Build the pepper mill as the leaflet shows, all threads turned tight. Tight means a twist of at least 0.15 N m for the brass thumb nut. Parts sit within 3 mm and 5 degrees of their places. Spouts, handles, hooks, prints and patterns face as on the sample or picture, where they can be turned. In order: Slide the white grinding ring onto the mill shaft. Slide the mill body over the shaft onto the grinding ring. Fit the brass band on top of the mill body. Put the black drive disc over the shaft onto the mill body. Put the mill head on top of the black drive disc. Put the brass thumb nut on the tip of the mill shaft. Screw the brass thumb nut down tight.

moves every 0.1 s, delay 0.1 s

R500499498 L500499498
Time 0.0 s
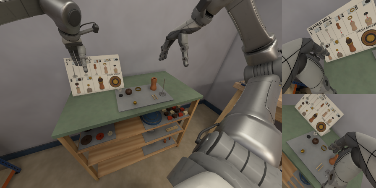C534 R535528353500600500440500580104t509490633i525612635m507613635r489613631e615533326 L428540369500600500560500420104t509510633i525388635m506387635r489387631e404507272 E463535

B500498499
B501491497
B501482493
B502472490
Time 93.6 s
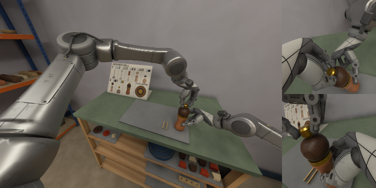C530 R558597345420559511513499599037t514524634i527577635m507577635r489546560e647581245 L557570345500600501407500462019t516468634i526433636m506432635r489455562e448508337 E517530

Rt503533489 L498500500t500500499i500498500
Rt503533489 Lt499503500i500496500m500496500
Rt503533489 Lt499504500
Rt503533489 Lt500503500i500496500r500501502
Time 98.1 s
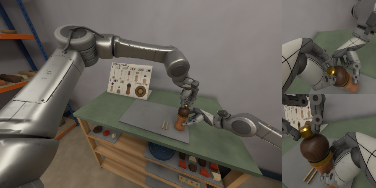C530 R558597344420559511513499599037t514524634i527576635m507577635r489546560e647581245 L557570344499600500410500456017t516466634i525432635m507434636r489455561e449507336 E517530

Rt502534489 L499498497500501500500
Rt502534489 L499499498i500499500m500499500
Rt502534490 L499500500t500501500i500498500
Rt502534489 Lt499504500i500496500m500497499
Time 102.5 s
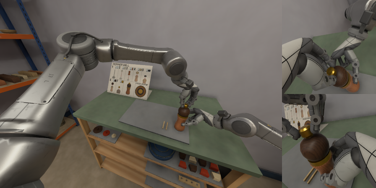C530 R558597344420559511513500599037t514524634i526576635m508577635r489546560e647581245 L557570344500600501408500462019t516467634i526432636m506433636r490455562e448508337 E517530

Rt501533489 L499500500t500501500i500498500m500499500
Rt501533489 Lt499504500i500496500m500496499
Rt501534489 Lm500495499
Rt501533489 Lt500502500r500501502
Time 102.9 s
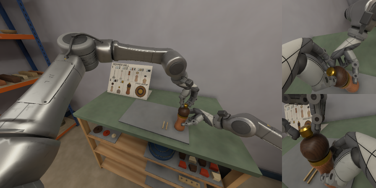C530 R558597344420559511513500599037t514524634i526577635m508577635r489546560e647581245 L557570344500600500407500462023t515469634i526429636m506431636r490455562e448509337 E517530

Rt501533489 Lr500501505
Rt501533489 Lr500501506
Rt502533489 Lt500501500r500500506
Rt502533489
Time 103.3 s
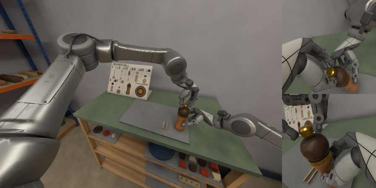C530 R558597345420559511513500599037t514524634i526577635m508577635r489546560e647581245 L557570344500600500407500462028t515471634i526427636m506427635r490456567e448509337 E517530

Rt502533489 Lr500500502
Rt502533489 Lr500500501
Rt502533489 L499500500500490500500e505488494
Rt502533489 L499500499500471500500r500500501
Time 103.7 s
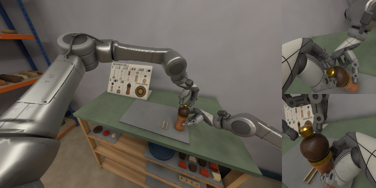C530 R558597345420559511513500599037t514524634i526577635m508577635r489546560e647581245 L557570344500600500408500461028t515472634i526427636m506427635r490456571e448509337 E517530

Rt502534489 L500498498500455500500
Rt502534489 L500498498500448500500e543456466
Rt502533489 L500499500501446500500
Rt502533489 L500499501501446501500
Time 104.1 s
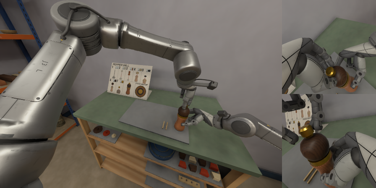C530 R558597345420559511513499599037t514524634i526577635m508577635r489546560e647581245 L557571344500600499447499415028t515472634i526427636m506427635r490456571e458494328 E517530

Rt502533489 L500498500501446501500
Rt502533489 L500499500501447501500e554497475
Rt502533489 L499499500501447501500
Rt502533489 L499499500501447501500
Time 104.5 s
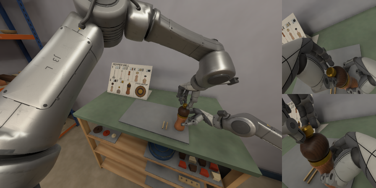C530 R558597345420559511513500599037t514524634i526577635m508577635r489546560e647581246 L557570345501600499520499402029t515472634i526427636m506427635r490456571e478488316 E517530

Rt502533489 L500499500501446501500
Rt502533489 L500501500500446501500
Rt502533489 L500500500500447500500
Rt502533489 L499500500500447500500e532535503
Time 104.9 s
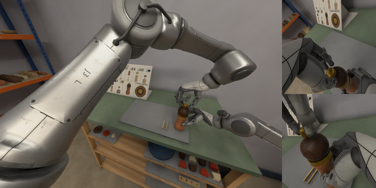C530 R558597345420559511513500599037t514524634i526577635m508577635r489546560e647581246 L557570345500600500582500442029t515472634i526427636m506427635r490456571e495495312 E517530

Rt502533489 L499500499500457501500t500498501i500504500m501502501
Rt502533489 L499501499500477501500t501496501i500506500m501504501
Rt502533489 L499500499500493500500t501496500i500506500m500505500
Rt502533489 Lt501494500i500504500m500506500
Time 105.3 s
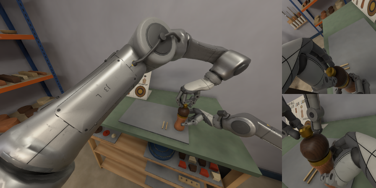C530 R558597345420558511513500599037t514524634i526577635m508577635r489546560e647581245 L557570345499600501599501487022t515469635i526432636m507430636r490456571e504505313 E517530

Rt502533489 L499499499500510500500t500496499i500502499m500502499
Rt502533489 L499500499500529500500t501492498i499504498m500503498r500500497
Rt502533489 L499500499500545500500t501488496i499507498m500506497
Rt502533489 L498499499500552500500t501488496i499507498r500500497
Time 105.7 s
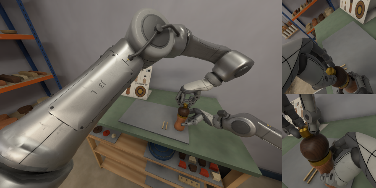C530 R558597345420558511513500599037t514524634i526577635m508577635r489546560e647581245 L557570345500600501593501462017t516466634i526433635m507431635r490456570e502502312 E517530

Rt502533489 L498499499500553500500t501488496i499508498m500507497r500500497e467472500
Rt502533489 L498499499500553500500t501487497r500500497
Rt502533489 L498499499500552500500t501487497r500500497
Rt502533489 L498499500499552499500t501487496r500500497
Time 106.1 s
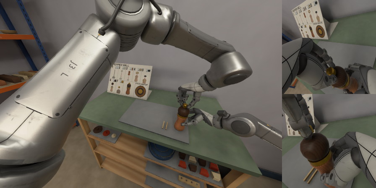C530 R558597345420559511513499599037t514524634i526577635m508577635r489546560e647581246 L557570345499600501541501409016t516465634i526434635m507432635r490456566e489490312 E517530

Rt502533489 L498499500499552499500t501487496r500499497e451497520
Rt502533489 L498499500499552499500t501487496r500499497
Rt502533489 L498499500500552499500t501487496
Rt502533489 L498499501499552499500t501487496r499499498
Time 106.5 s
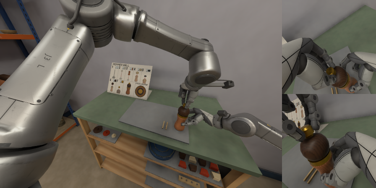C530 R558597345420559511513499599037t514524634i526577635m508577635r489546560e647581246 L557570344500600500469500405016t516465634i526434635m507432635r490455562e470488320 E517530

Rt502533489 L498499501499552499500t501487496e453536534
Rt502533489 L498499501499553499500t501487496m499507498r500498499
Rt502533489 L498499501499543499500t500493498i499504499m500504499r500499500
Rt502533489 L498499502499523499500t500499500i500501500m500501500r500501501
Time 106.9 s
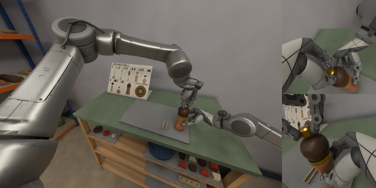C530 R558597345420559511513499599037t514524634i526577635m508577635r489546560e647581245 L557570344499600501413500451016t516465634i526434635m507432635r489454560e451501333 E517530

Rt502533489 L499499501499507499500t500501500i500499500m501499500
Rt502533489
Rt502533490m498483494 Lt500500499i500499500m500499500
Rt502533490 Lt500501500i500499500m500499500
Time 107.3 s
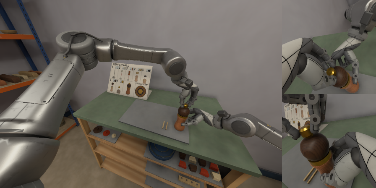C530 R558597345420559511513499599037t514524634i526577635m508577635r489546560e647581245 L557570344500600500407500462020t516467634i526432636m507431636r489455561e447508337 E517530

Rt502533490 Lt499504500i500496500m500496500
Rt502533490 Li500495499m500497499
Rt502533490 Li500496500r500500502
Rt502533490 Lr500501505
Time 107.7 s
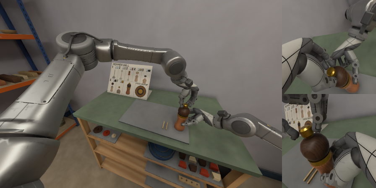C530 R558597345420559511513499599037t514524634i526577635m507577635r489546560e647581245 L557570345500600500408500462027t515471634i526428635m507427635r489455561e447508337 E517530

Rt502533490 L499500499500491500500i499500500r500501506
Rt502533490 L499500499500471500500m500500501r500501506
Rt502534490 L500499498500455500500r500500505e533453469
Rt502534489m499484495 L501498498500448500500
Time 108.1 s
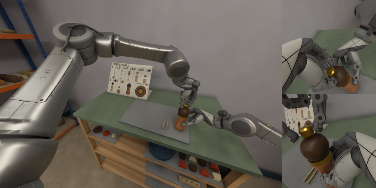C530 R558597344420559511513499599037t514524634i526576635m507577635r489546560e647581245 L557571344501600499420500440028t515471634i526427635m507427635r489456569e450503334 E517530

Rt502533490i498482495 L500498500501446500500
Rt502533490 L500499501501446501500
Rt502533490 L500499500501446501500e556487471
Rt502533490i497482495 L500499500501446501500
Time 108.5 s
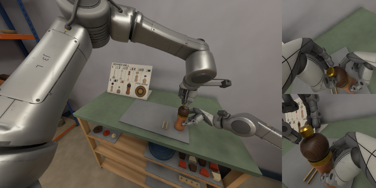C530 R558597345420559511513499599037t514524634i527577635m507577635r489546560e647581246 L557570344501600499482499402028t515471634i525428635m507427636r489456571e468488321 E517530

Rt502533490 L499499499501447501500
Rt502533490 L499500499501447501500
Rt502533490 L499500500500447501500
Rt502533490 L500500500500446501500e543527494
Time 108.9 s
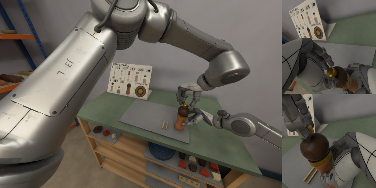C530 R558597345420559511513499599037t514524634i526577635m507577635r489546560e647581246 L557570345501600501554500416028t515471634i525428635m507427636r489456571e487489313 E517530

Rt502533490 L500501500500446501500
Rt502533490 L500500499500447500500
Rt502533490 L499501500499457500500
Rt502533490 L498500500499477500500
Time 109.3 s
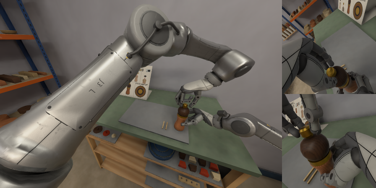C530 R558597345420559511513499599037t514524634i526577635m507577635r489546560e647581246 L557570345500600501597500475028t515471634i525428635m507427636r489456571e502501312 E517530

Rt502533490
Rt502534490 L499499498500499500500
Rt502533490 L499500499
Rt502533490
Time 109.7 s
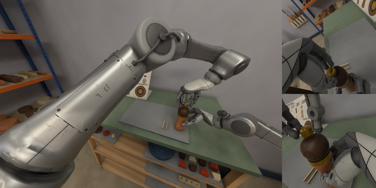C530 R558597345420559511513499599037t514524634i526577635m507577635r489546560e647581246 L558570345500600500599500488028t515471634i525428635m507427636r489456571e504505313 E517530

Rt502533490 Lt500497500i500502500m499504500
Rt502533490 L498500499500501500500t501495500i500504500m499506500
Rt502533490 L498501499i500504500m500506499
Rt502533490 Lt501496500i500504500
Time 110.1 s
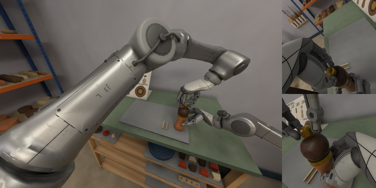C530 R558597345420559511513499599037t514524634i526577635m507577635r489546560e647581246 L557570345500600500599500487021t516468634i525430635m506432636r489456571e504505313 E517530

Rt502533490 L499500500500510499500t500499500i500499500m500501500
Rt502533490 L499500499500529499500t500495499i500501500m500503499r500500499
Rt502533490 L499499499500545500500t501491497i499504499m500505498r500500497
Rt502533490 L499499499500552500500t501491497
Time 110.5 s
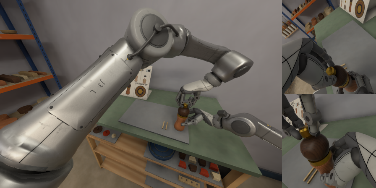C530 R558597345420559511513499599037t514524634i526577635m507577635r489546560e647581245 L557571344500600500593500462018t516466634i526431635m507432635r489456570e502502313 E517530

Rt502533490 L498499500500553500500t500490497i499505498m500506497r500500497
Rt502533490 L498498500500553500500t500490497m500507497r500500497
Rt502533490 L498498499500552500500t500489496r500500497
Rt502533490 L498498499500552499500t500488497r500499497
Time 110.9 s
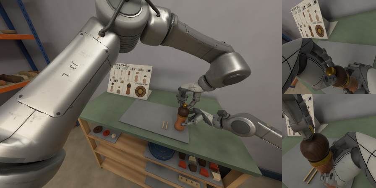C530 R558597345420559511513499599037t514524634i526577635m507577635r489546560e647581246 L557571344499600500541500409017t516465634i525432635m507433635r489456566e489491313 E517530

Rt501533490 L498499500500552499500t500489497r500499497e453497519
Rt501533490 L498499500500552500500t500489497r500499497
Rt501533490 L499498499500552500500t500489497r500499497
Rt501533490 L499499500499552499500t500489497
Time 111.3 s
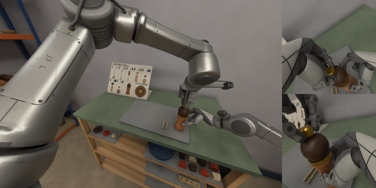C530 R558597345420559511513499599037t514524634i526577635m507577635r489546560e647581245 L557571344499600501468500405017t516465634i525432635m507433635r489455562e470489321 E517530

Rt501533489 L499499500499552499500t500489497r500499498
Rt501533489 L498499500499552499500t500489497r500499499e460546533
Rt501534489 L499498501499543499500t500494498i500503499m500504498
Rt501534489 L499498501499524499500t500499500i500501500m500501500r500501501
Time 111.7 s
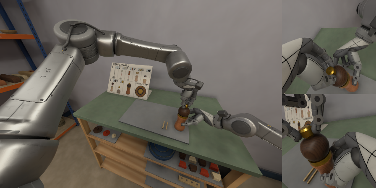C530 R558597344420559511513499599037t514524634i526576635m507577635r489546560e647581245 L557571344499600500413499450017t516465634i525432635m507433635r489453560e452502333 E517530

Rt501533489 Lt500501500i500499500m500499500r500501501
Rt501533489
Rt501533490 L499500499500500500500i500498500m500499500
Rt501533490 Lt500500499i500498500m500499500
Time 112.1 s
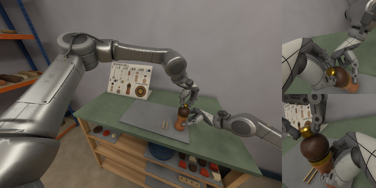C530 R558597345420559511513499599037t514524634i526577635m507577635r489546560e647581245 L557570344500600500407500462020t516468634i525431635m507431635r489454561e448509337 E517530

Rt501533490 Lt500502500i500497500m500497500
Rt501533490 Lt500502500i500499500
Rt501533490
Rt501533489 Lt500502500m500498500r500501504
Rt501533489 L499500499500490500500i500499500r500502507
Rt501533489 L499500499500471500500r500502507
